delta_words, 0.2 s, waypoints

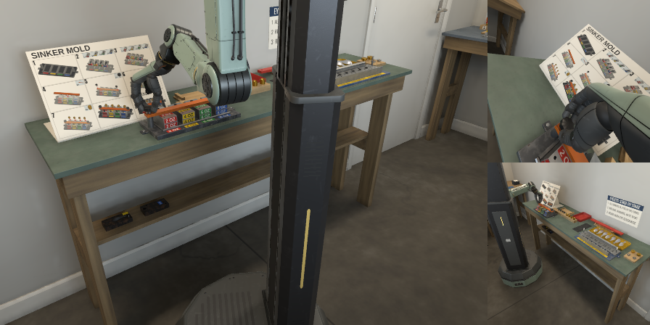R -319 470 1216, -2 100 1, -91 -2 42, 22, tips 20 36 148, 31 78 150, 7 77 149, -13 52 68. Base. Camera 1420, 0 49 87, 100 1 0

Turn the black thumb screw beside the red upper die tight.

R away 1 cw 15 close 14t502527490i498483495m500488495r500499500 B500500500
